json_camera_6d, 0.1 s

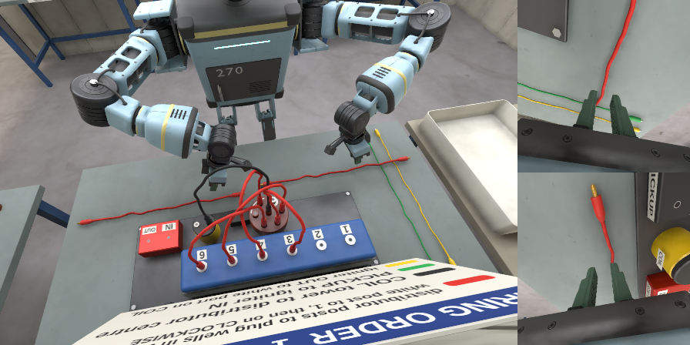R -150 38 796, -26 57 78, 14 82 -56, 22. L 332 -52 828, 37 47 80, -23 -79 57, 22. Base. Camera 765, -4 -54 -84
{"right": {"position": [-0.150, 0.038, 0.796], "rotation": [0.954, 0.036, 0.297, 0.142, 0.819, -0.555], "gripper": 0.022}, "left": {"position": [0.332, -0.052, 0.828], "rotation": [-0.899, 0.397, 0.185, -0.231, -0.788, 0.571], "gripper": 0.022}, "base": [0.000, 0.000, 0.000]}

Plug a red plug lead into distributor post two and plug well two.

{"right": {"position": [-0.141, 0.031, 0.805], "rotation": [0.923, 0.067, 0.379, 0.163, 0.824, -0.543], "gripper": 0.022}, "left": {"position": [0.361, -0.060, 0.838], "rotation": [-0.882, 0.371, 0.289, -0.171, -0.825, 0.538], "gripper": 0.022}, "base": [0.000, 0.000, 0.000]}
